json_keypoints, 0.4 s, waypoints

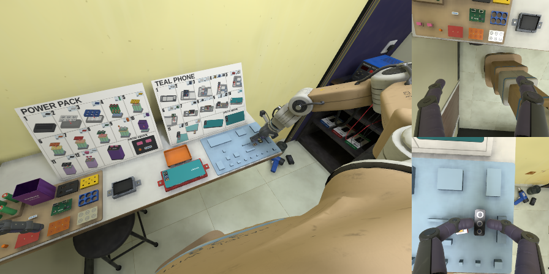R 384 -514 12, 34 -5 -94, -14 -99 0, 20, tips 0 -19 130, 0 18 131. L 329 307 236, 0 0 -100, 0 -100 0, 126, tips 0 75 146, 0 -74 147. Base. Head -30 50. Camera 84 -41 618, 55 -33 -77, -51 -86 0
{"right": {"points": [343.0, -508.3, 125.2, 386.3, -494.4, 12.4, 380.9, -533.7, 12.4], "thumb": [0.0, -18.5, 129.8], "index": [0.0, 17.7, 130.5]}, "left": {"points": [329.1, 306.7, 355.7, 328.8, 233.7, 235.7, 328.7, 379.8, 235.7], "thumb": [0.0, 74.6, 146.0], "index": [0.0, -74.0, 146.6]}, "base": [0.0, 0.0, 0.000], "head": [-0.531, 0.868]}

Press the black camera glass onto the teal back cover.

{"right": {"points": [342.4, -507.9, 125.4, 385.2, -498.8, 12.7, 381.1, -528.4, 12.7], "thumb": [0.0, -13.5, 129.8], "index": [0.0, 12.7, 130.5]}, "left": {"points": [329.1, 306.8, 355.7, 328.7, 233.7, 235.8, 328.7, 379.8, 235.7]}}
